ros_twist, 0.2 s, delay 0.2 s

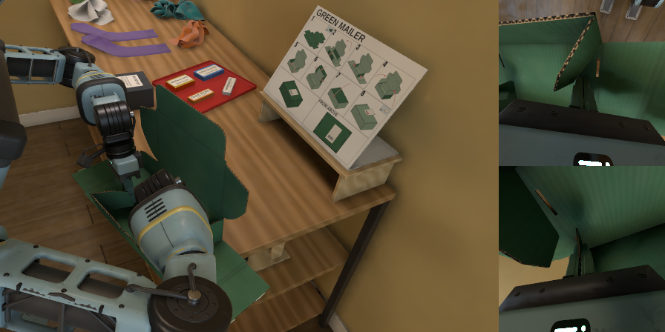R 482 -176 39, 46 3 -89, -5 100 1, 2. L 377 16 27, 2 -30 -95, -2 95 -30, 0. Base. Camera 226 -678 747, 44 62 -65, 86 -49 12

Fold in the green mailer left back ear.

right_twist: {linear: {x: 0.000, y: -0.001, z: -0.011}, angular: {x: -0.05, y: 0.00, z: 0.01}}
right_gripper: {position: 0.000}
left_twist: {linear: {x: 0.044, y: 0.045, z: 0.002}, angular: {x: 0.05, y: 0.01, z: 0.00}}
left_gripper: {position: 0.005}
cmd_vel: {linear: {x: 0.000, y: 0.000}, angular: {z: 0.00}}
